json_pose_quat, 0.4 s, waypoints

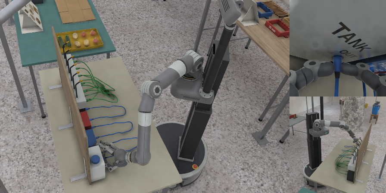R 501 595 858, 88 -5 -46, 34 -60 72, 8, tips 0 -17 157, 30 100 174, 0 14 159, -30 95 176. Base. Camera 232 1498 2454, 5 -68 -73, -98 -17 9
{"arm": {"position": [0.501, 0.595, 0.858], "rotation": [0.250, 0.772, 0.369, 0.453], "gripper": 0.008, "thumb": [0.000, -0.017, 0.157], "index": [0.030, 0.100, 0.174], "middle": [0.000, 0.014, 0.159], "ring": [-0.030, 0.095, 0.176]}, "base": [0.000, 0.000, 0.000]}

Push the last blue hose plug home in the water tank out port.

{"arm": {"position": [0.506, 0.597, 0.860], "rotation": [0.250, 0.770, 0.377, 0.450], "gripper": 0.000, "thumb": [0.000, -0.003, 0.149], "index": [0.030, 0.095, 0.176], "middle": [0.000, -0.010, 0.144], "ring": [-0.030, 0.094, 0.176]}}
